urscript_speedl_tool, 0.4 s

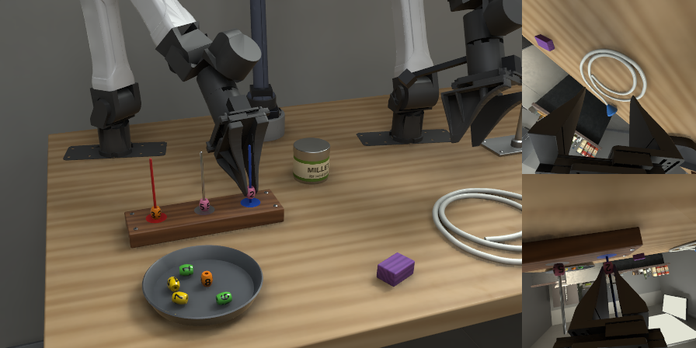R -22 427 809, 37 58 -72, 89 0 45, 15. L 329 368 865, 4 84 -53, 68 37 63, 75. Camera 1277, 0 45 89, 100 1 0

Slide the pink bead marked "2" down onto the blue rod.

speedl(in_tool([0.020, 0.000, 0.015, 0.00, 0.00, -0.01]), a=5) # right
rq_move(160) # right
speedl(in_tool([0.000, 0.000, 0.000, 0.00, 0.00, 0.00]), a=5) # left
rq_move(0) # left
